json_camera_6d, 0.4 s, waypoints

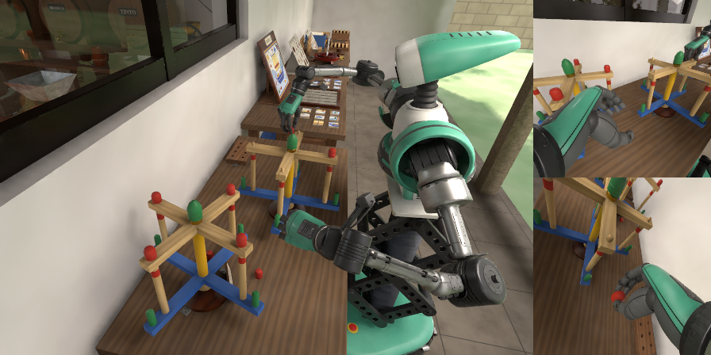R 102 -201 1268, 5 76 64, -66 51 -55, 15, tips 15 32 124, 24 62 125, 6 63 125, -10 42 56, -22 41 51. L 95 123 758, 13 29 95, 85 46 -26, 46, tips 15 -16 124, 21 -78 125, 4 -77 125, -13 -78 121, -28 -80 109. Base. Camera 774, 2 -83 -56
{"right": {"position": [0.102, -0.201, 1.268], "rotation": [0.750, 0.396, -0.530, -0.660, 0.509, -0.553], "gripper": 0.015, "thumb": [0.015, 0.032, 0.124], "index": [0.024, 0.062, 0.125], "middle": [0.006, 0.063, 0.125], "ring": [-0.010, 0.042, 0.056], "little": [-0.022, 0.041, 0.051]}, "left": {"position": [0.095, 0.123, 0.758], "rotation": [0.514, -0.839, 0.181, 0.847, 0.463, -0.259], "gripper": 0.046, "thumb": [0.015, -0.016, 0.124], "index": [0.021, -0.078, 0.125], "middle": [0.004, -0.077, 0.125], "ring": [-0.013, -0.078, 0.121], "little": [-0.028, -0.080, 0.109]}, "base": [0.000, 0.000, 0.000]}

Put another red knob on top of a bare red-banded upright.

{"right": {"position": [0.093, -0.223, 1.165], "rotation": [0.871, 0.300, -0.390, -0.489, 0.617, -0.617], "gripper": 0.001, "thumb": [0.016, 0.049, 0.118], "index": [0.022, 0.053, 0.123], "middle": [0.005, 0.055, 0.122], "ring": [-0.011, 0.042, 0.056], "little": [-0.021, 0.041, 0.051]}, "left": {"position": [0.095, 0.123, 0.759], "rotation": [0.514, -0.839, 0.180, 0.848, 0.463, -0.259], "gripper": 0.046, "thumb": [0.015, -0.016, 0.124], "index": [0.021, -0.078, 0.125], "middle": [0.004, -0.077, 0.125], "ring": [-0.013, -0.078, 0.121], "little": [-0.028, -0.080, 0.109]}, "base": [0.000, 0.000, 0.000]}
